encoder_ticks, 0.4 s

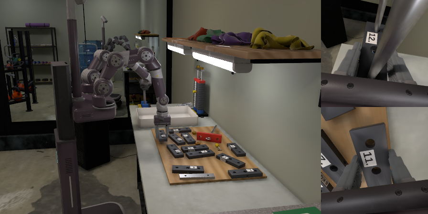R joints 12 26 42 97 0 15 -86, 385 -259 56, -1 0 -100, -96 28 1, 50. L joints 19 37 52 41 96 -47 118, 572 532 201, 22 84 -49, 97 -26 0, 50. Torso joints 791. Base. Camera -260 -1709 662, 39 88 -26, 92 -40 0
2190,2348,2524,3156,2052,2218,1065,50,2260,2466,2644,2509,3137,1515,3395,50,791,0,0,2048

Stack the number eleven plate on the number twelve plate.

2192,2313,2511,3176,2061,2246,1055,40,2257,2655,2639,2400,3065,1514,3500,39,792,0,0,2048
